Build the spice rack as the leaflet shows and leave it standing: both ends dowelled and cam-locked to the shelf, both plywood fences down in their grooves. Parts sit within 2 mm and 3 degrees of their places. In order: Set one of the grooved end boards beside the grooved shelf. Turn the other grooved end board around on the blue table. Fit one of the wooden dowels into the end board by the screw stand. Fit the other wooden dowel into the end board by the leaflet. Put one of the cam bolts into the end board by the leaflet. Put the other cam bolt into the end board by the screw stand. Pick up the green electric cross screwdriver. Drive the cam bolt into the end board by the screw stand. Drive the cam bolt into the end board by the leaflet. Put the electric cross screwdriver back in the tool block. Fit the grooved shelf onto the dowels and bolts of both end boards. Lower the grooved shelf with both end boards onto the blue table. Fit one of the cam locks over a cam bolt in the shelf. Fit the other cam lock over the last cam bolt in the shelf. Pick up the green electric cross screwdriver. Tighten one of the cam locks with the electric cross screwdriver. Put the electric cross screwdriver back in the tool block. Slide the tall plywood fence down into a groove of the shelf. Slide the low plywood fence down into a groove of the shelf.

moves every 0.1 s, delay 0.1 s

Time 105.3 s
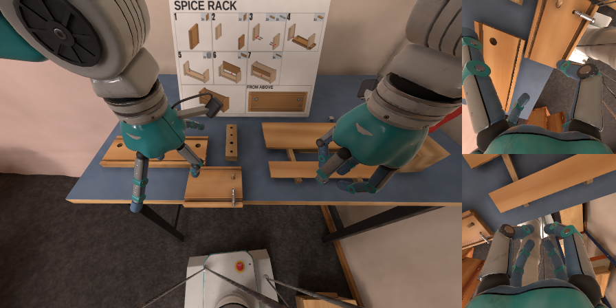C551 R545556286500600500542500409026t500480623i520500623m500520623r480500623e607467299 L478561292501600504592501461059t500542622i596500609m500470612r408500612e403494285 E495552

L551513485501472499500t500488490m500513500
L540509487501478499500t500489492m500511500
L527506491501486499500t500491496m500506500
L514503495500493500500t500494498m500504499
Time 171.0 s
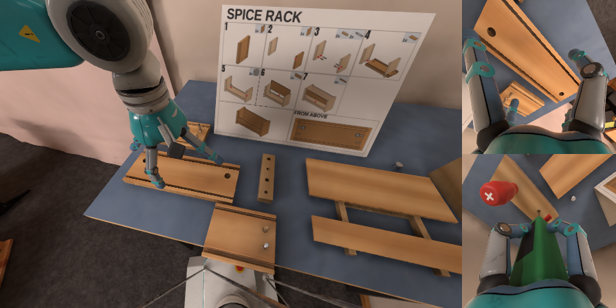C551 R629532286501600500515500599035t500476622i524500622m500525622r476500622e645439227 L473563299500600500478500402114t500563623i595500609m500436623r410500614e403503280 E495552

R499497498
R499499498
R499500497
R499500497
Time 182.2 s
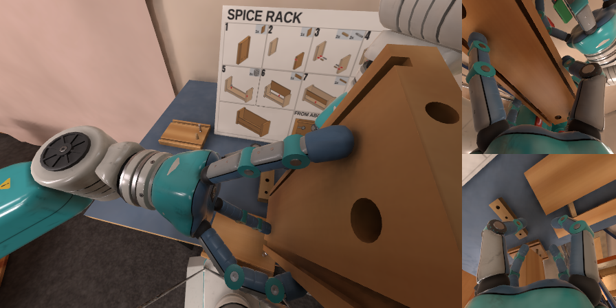C551 R539554288500600500505500400055t500466623i534500623m500535623r465500623e604471300 L515536263597500476524499597091t500551623i590500614m500447623r407500612e405538234 E495552

L500499499499499500500
hold
hold
hold
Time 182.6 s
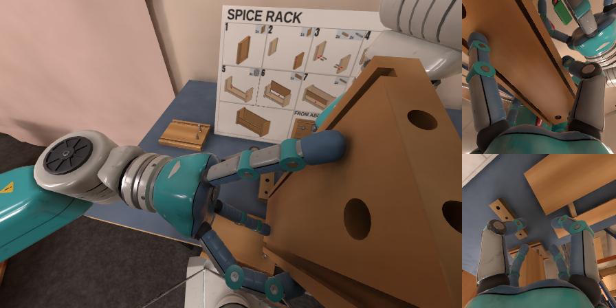C551 R539554288500600500505500400055t500466623i534500623m500535623r465500623e604470300 L515537263597500477523500597091t500551623i590500614m500447623r407500612e405538233 E495552

R500499499 L500497500
R500500499e498497501 L500494500e497492506
Re497495501 L500489499e494485510
Re497496500 L500485499e494481509
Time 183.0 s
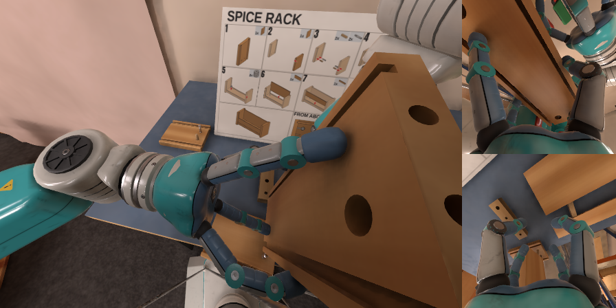C551 R539555288500600501505501400055t500466623i534500623m500535623r465500623e604471300 L515537263597500477523500597091t500551623i590500614m500447623r407500612e404538234 E495552

Re498496499 L500483500e495479508
Re498495499 L500482499e496478508
R500499499e498496499 L500483499e496479507
Re498496499 L500484500e496482507
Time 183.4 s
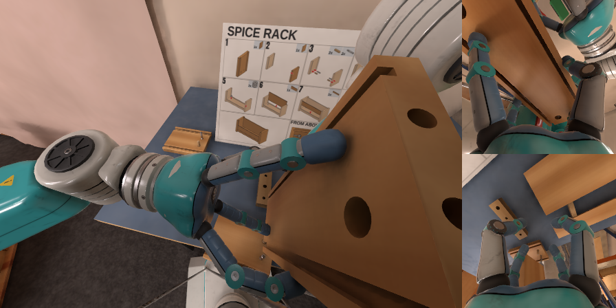C551 R539563288500600500505500400055t500466623i534500623m500535623r465500623e603476300 L515537263597500477523500597091t500551623i590500614m500447623r407500612e401536238 E495552

R500498499e499496499 L500488500e497485507
L500492499500501500500e497490506
Le498495505
hold
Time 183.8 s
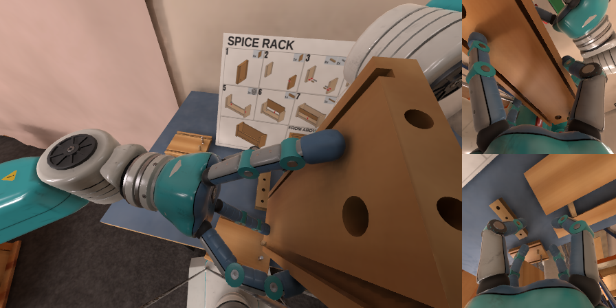C551 R539567288500600500505500400055t500466623i534500623m500535623r465500623e602479300 L515537263597500476524500597091t500551623i590500614m500447623r407500612e400533241 E495552

hold
hold
L500501497498501501500
L499505496495503502500
L499507496493504503500
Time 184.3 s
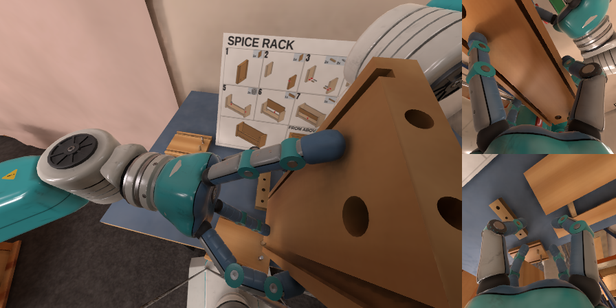C551 R539566288500600500505500400055t500466623i534500623m500535623r465500623e602479300 L515538263597500476524501597091t500551623i590500614m500447623r407500612e400533242 E495552

L499507495492505503500
L499508495491505503500
L500509495491505503500
L500510496495503502500
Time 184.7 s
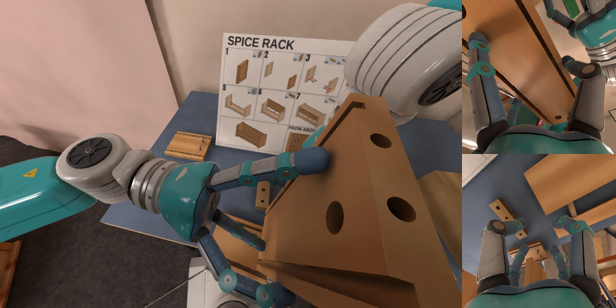C551 R539566288500600501505501400055t500466623i534500623m500535623r465500623e602479300 L515542261595502469530514594091t500551623i590500614m500447623r407500612e400532244 E495552

L500510498
L500508499
L500505499
L500502499
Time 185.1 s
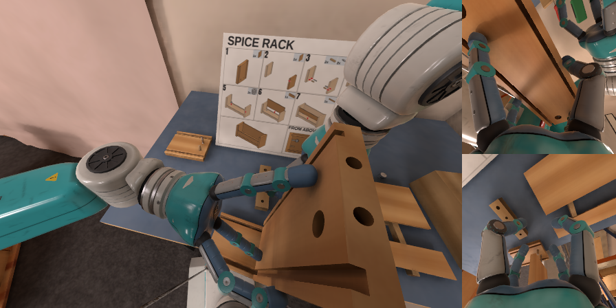C551 R539566288500600501505501400055t500466623i534500623m500535623r465500623e602479300 L515547260594502466533519593091t500551623i590500614m500447623r407500612e402533243 E495552

hold
hold
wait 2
L499500500
L499501500
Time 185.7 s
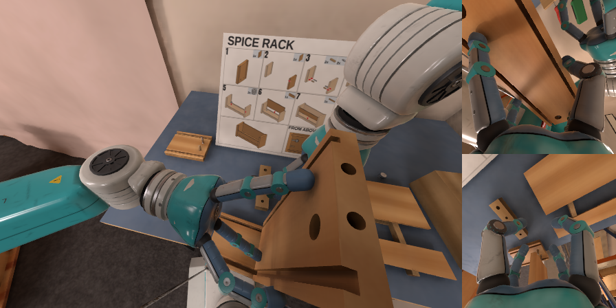C551 R539566288500600501505500400055t500466623i534500623m500535623r465500623e602479300 L515548260594502466533519593091t500551623i590500614m500447623r407500612e402534243 E495552

L500502500499501500500
L500503500
L500503500
L500502499
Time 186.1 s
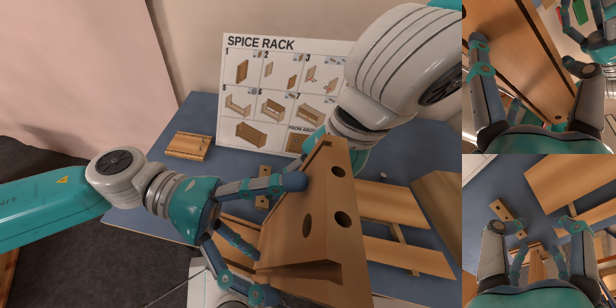C551 R539566288500600500505500400055t500466623i534500623m500535623r465500623e602479300 L514549260594502466533520592091t500551623i590500614m500447623r407500611e403534243 E495552

L500498499
hold
hold
hold
hold
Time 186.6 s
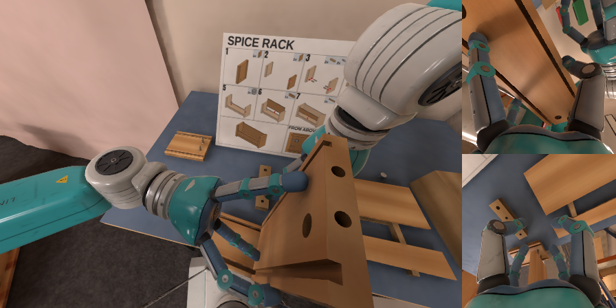C551 R539566288500600500505500400055t500466623i534500623m500535623r465500623e602479300 L514549260594502466533520592091t500551623i589500614m500447623r407500611e403534243 E495552

hold
hold
L501499499
L503500499
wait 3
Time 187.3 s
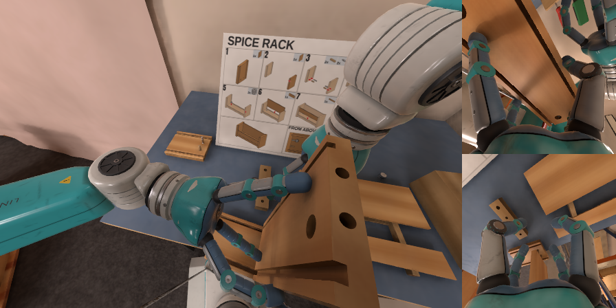C551 R539566288500600501505501400055t500466623i534500623m500535623r465500623e602479300 L515550260594502466533520592091t500551623i589500614m500447623r407500611e403534243 E495552

L500499499
L500500499
L500500500
L500500500
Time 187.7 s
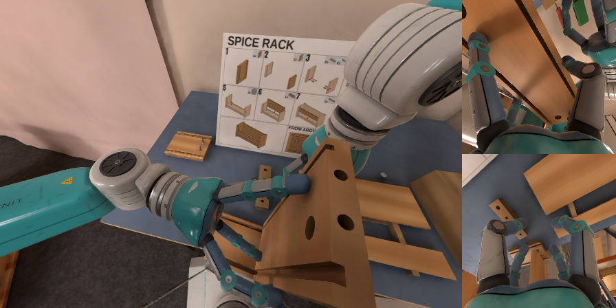C551 R539566288500600501505500400055t500466623i534500623m500535623r465500623e602479300 L515550260594502466533520592091t500551623i589500614m500447623r407500611e404534243 E495552

L499500501
hold
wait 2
L500499499
L500500499
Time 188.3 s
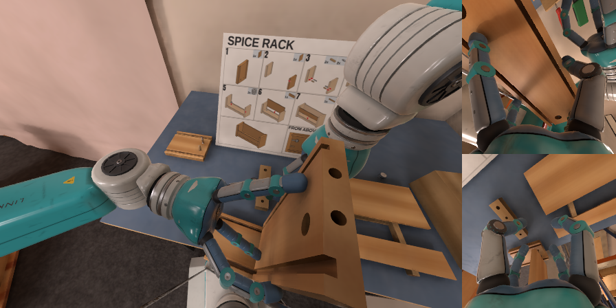C551 R539566288500600501505501400055t500466623i534500623m500535623r465500623e602479300 L515551261594501466534520592091t500551623i589500614m500447623r407500612e404534243 E495552

L500501499
L500502499
L500502500
L500502500
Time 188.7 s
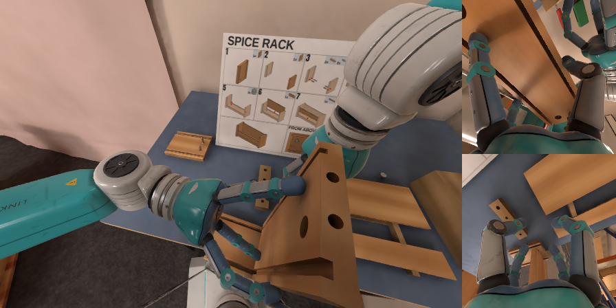C551 R539566288500600501505500400055t500466623i534500623m500535623r465500623e602479300 L515552261594502466534520592091t500551623i589500614m500447623r407500612e404535242 E495552

L500502499
L500502499
L500502499
L500503500
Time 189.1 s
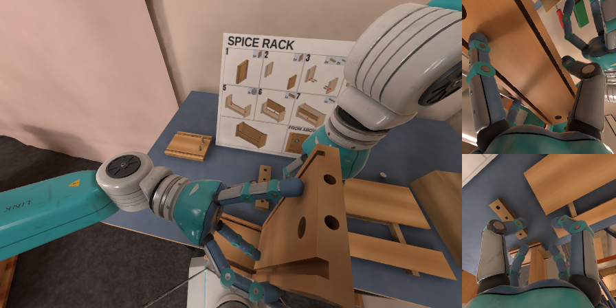C551 R539566288500600501505501400055t500466623i534500623m500535623r465500623e602479300 L515553261594501466534520592091t500551623i589500614m500447623r407500612e405535242 E495552

hold
hold
L500499499
L500496499500500500500
L500493499
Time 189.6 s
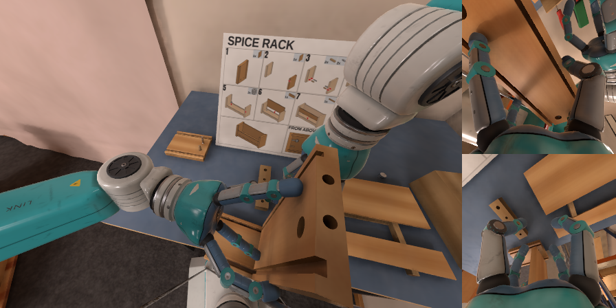C551 R539566288500600501505501400055t500466623i534500623m500535623r465500623e602479300 L515553261594502466533520592091t500551623i589500614m500447623r407500612e405535242 E495552

L500490499
L501487499
L501486499
L500487499
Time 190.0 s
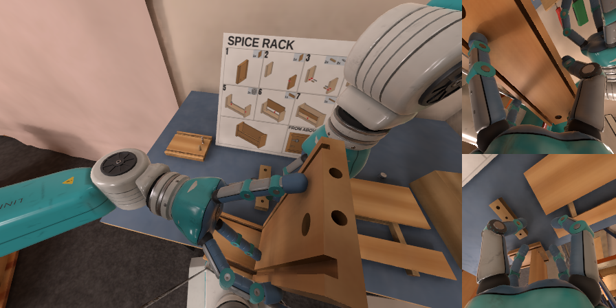C551 R539566288500600500505500400055t500466623i534500623m500535623r465500623e602479300 L515550261594501466533520592091t500551623i589500614m500447623r408500612e404534243 E495552

L500490499
L500493499
hold
hold
